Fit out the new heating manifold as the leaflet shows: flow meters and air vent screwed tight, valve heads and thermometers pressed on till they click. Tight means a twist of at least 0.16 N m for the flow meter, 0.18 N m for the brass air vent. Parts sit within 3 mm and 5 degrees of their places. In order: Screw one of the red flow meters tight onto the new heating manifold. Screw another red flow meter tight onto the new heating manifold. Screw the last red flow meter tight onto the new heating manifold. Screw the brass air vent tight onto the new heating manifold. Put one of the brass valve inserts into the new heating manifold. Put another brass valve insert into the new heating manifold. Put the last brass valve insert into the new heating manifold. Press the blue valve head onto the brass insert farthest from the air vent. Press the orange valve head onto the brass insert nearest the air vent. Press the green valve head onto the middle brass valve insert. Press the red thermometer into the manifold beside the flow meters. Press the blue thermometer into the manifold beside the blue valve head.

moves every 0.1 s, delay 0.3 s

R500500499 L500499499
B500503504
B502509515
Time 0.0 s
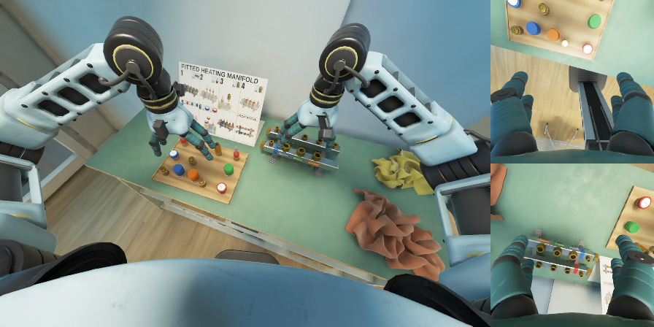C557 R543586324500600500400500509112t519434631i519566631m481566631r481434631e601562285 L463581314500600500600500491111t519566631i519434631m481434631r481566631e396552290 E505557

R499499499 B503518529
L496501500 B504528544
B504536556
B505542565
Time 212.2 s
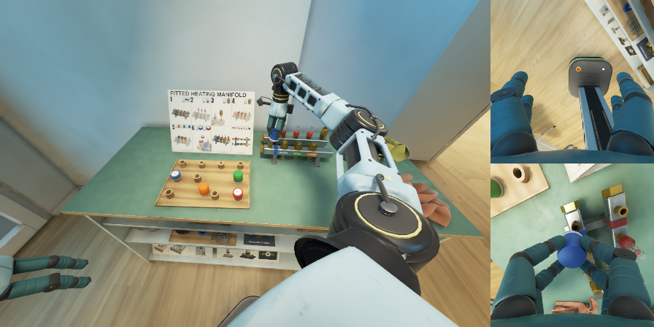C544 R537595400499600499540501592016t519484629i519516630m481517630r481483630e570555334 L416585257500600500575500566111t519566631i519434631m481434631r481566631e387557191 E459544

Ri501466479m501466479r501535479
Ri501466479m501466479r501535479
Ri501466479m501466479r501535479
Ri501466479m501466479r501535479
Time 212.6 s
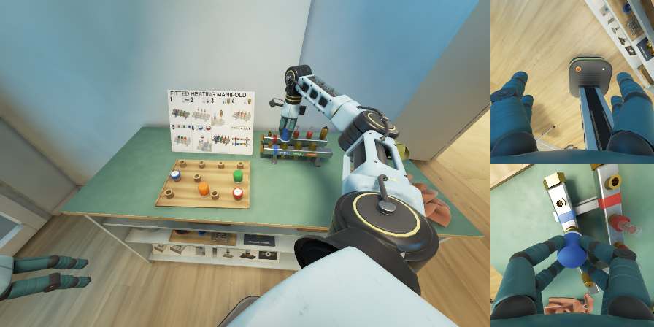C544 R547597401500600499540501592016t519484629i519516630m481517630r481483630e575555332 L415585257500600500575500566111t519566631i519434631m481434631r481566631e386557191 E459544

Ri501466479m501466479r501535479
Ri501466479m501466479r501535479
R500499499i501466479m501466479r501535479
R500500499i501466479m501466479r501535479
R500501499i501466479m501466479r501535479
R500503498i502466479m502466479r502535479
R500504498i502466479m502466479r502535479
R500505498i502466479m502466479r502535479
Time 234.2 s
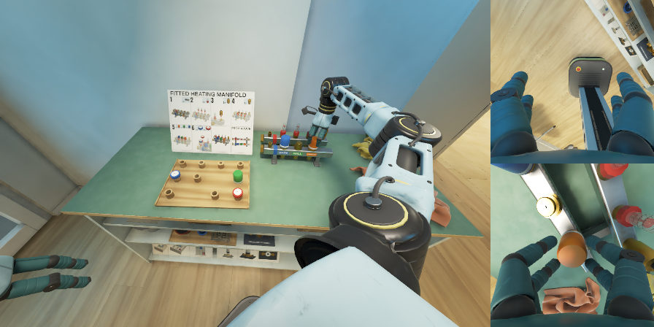C544 R580604398500600500556500583039t518472631i519527631m481527631r481474631e589553322 L415585257500600499575500566111t519566631i519434631m481434631r481566631e386557192 E459544

hold
R499499498
hold
R499499498
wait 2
R500491499
R498482498500501500500t500497500i500503500m500503500r500497500
R484473493500504500500
R468471486500509500500
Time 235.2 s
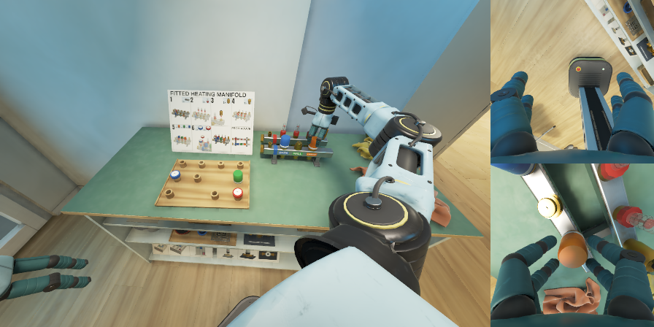C544 R579604398500600500556500583039t519472631i519528631m481528631r481473631e589553322 L415585257500600499575500566111t519566631i519434631m481434631r481566631e386557192 E459544

R449476479500518500500i500501500
R437485474500528500500
R429494471500540500500
R426501469500550500500
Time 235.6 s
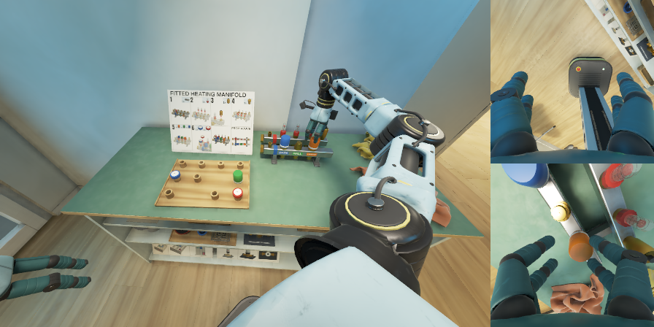C544 R575598397500600500559500581044t519470631i519530631m481530631r481471631e589552322 L415585257500600499575500566111t519566631i519434631m481434631r481566631e386557191 E459544

R425506469500557501500
R425509468500561501500
R425512468500563501500
R425514468500564501500
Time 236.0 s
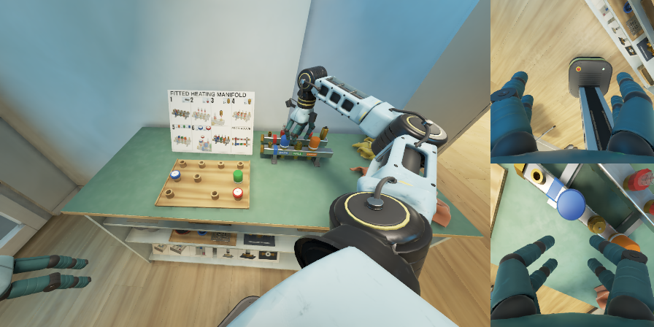C544 R552595388501600500588499547044t519470631i519530631m481530631r481470631e589552322 L415585257500600499575500566111t519566631i519434631m481434631r481566631e386557192 E459544

R425516469500564501500
R426519469500563501500
R427522470500562501500e464515520
R430525471500560501500e460517519
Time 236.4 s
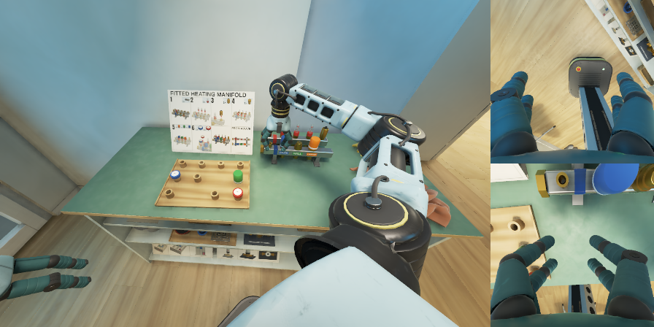C544 R532598380501600500599499489044t519470631i519530631m481530631r481470631e585554326 L415585257500600499575500566111t519566631i519434631m481434631r481566631e386557192 E459544

R438528474500554501500e461517516
R449529478500547501500e468517511
R465526484500535501500
R480521490500524501500
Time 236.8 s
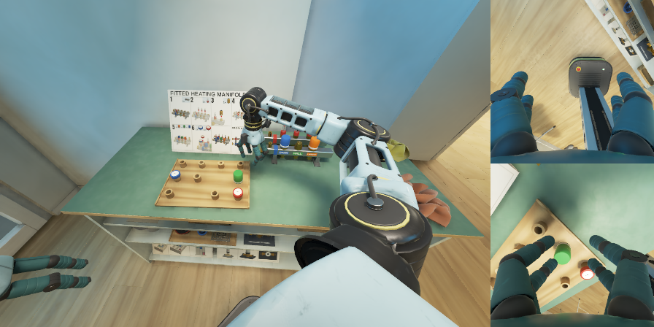C544 R509605371501600500571500429044t519470631i519530631m481530631r481470631e574560332 L416585257500600499575500566111t519566631i519434631m481434631r481566631e387557192 E459544

R491513495500514501500
hold
R499502499
hold
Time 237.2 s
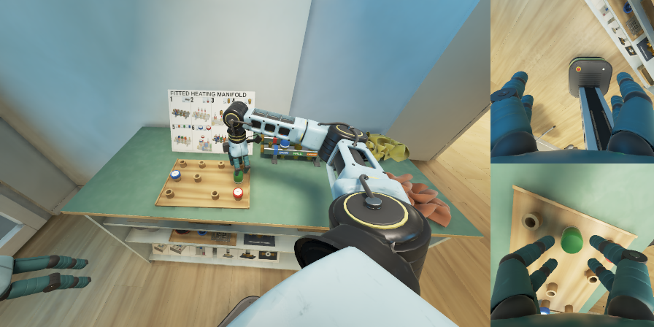C544 R495614365500600500532500405044t519470631i519530631m481530631r481470631e565564335 L416585257500600499575500566111t519566631i519434631m481434631r481566631e387557192 E459544

hold
hold
R501506499
R501513499t500501500i500499500m500499500r500501500
R501519499t500504499i500494499m500493499r500507499
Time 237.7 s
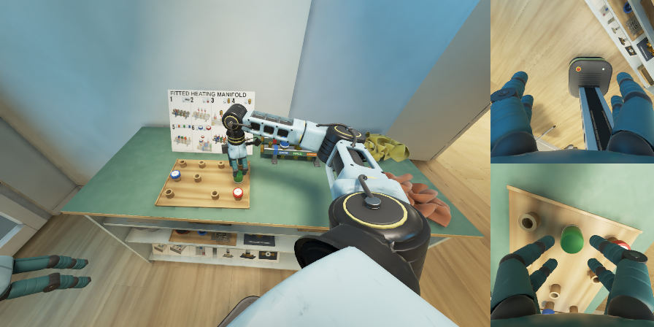C544 R494615365500600500528500404044t519470631i519530631m481530631r481470631e565565335 L416585257500600500575500566111t519566631i519434631m481434631r481566631e387557192 E459544

R500521499t500505500i500496500m500495500r500505500
R500518499t500512500i500489500m500488500r500512500
R501514499t500511500i500489500m500489500r500511500
R501508499t500504500i500496500m500497500r500503500
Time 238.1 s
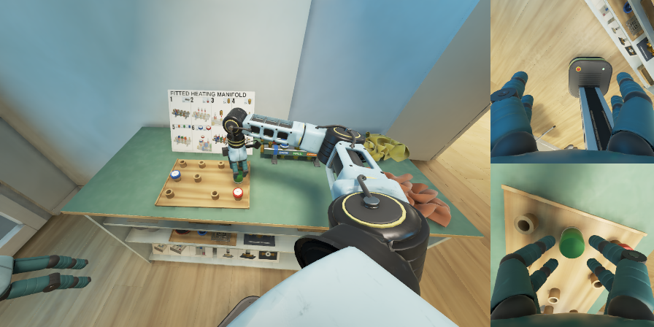C544 R494619365500600500528500404043t519471631i519529631m481529631r481471631e565566335 L416585257500600500575500566111t519566631i519434631m481434631r481566631e387557192 E459544

Rt500509497i500485495m500484495r500516495
Rt500518492i500472487m500471486r500528486
Rt500525487i500463478m500462477r500537477
Rt500523488i500465479m500465478r500536478
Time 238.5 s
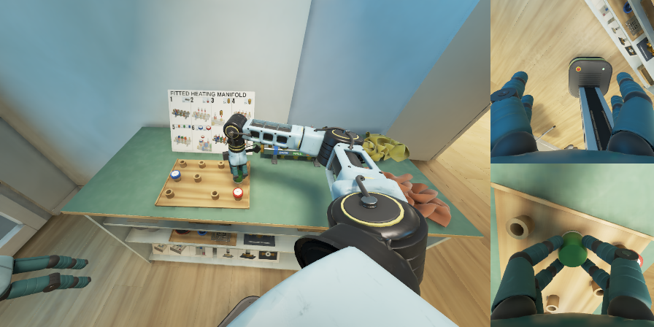C544 R494624365500600500528500404024t519480631i519520631m481520631r481481631e565567335 L416585257500600500575500566111t519566631i519434631m481434631r481566631e387557192 E459544

Rt499522489i500466480m500466479r500535479
Rt499519491i500469483m500469482r500531482
Rt499520491i500467482m500467481r500533481
R500499499i500467481r500533480
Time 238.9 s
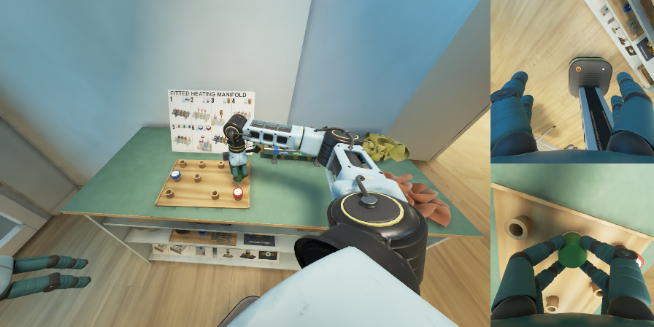C544 R494624365500600500528500404017t519484629i519517630m481516630r481484630e565567334 L416585257500600500575500566111t519566631i519434631m481434631r481566631e387557192 E459544

R501494499
R503486499t499519491i500468482m500469482r500532481
R512473499t499514495i500476489m500476488r500525488
R523463499
R538460500i500475488
R549461502t499517493i500472486m500472486r500529485
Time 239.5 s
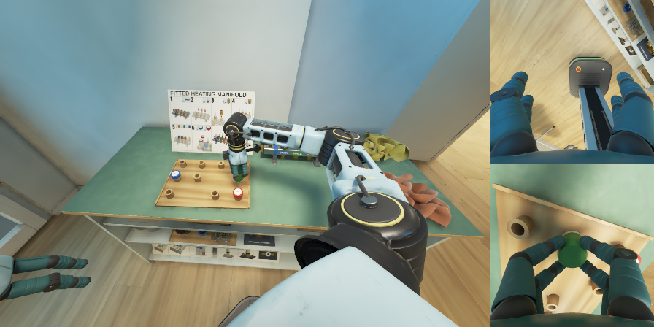C544 R495622365500600500528500404017t519484629i519517630m481516630r481484630e565567334 L416585257500600499575500566111t519566631i519434631m481434631r481566631e387557191 E459544

R558466506t499520491i500469483m500469483r500532482
R562469510t499522489i500466480m500466480r500535479
R564474515
R564476519499499499500t499521490i500467481m500467480r500534479
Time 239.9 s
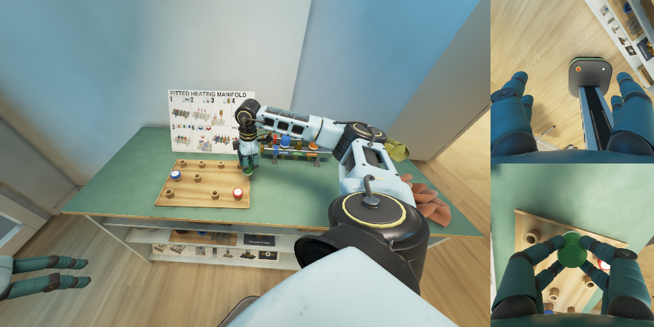C544 R506610365499600500528501404018t519483630i519517630m481516630r481483630e573562332 L416585257500600500575500566111t519566631i519434631m481434631r481566631e387557192 E459544

R563480524
R562482527
R560484531
R559486535
